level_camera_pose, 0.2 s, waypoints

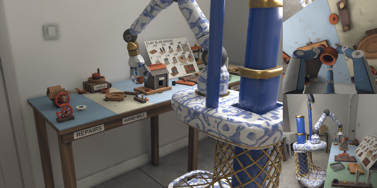R -15 347 1399, 18 97 14, -95 14 26, 37, tips 0 -27 145, 23 13 145, -22 13 145. Base. Camera 442, -1 29 96, 100 3 0
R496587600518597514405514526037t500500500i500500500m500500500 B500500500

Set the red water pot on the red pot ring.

R503590608518597514405513528022t500519491i475485485m525485485
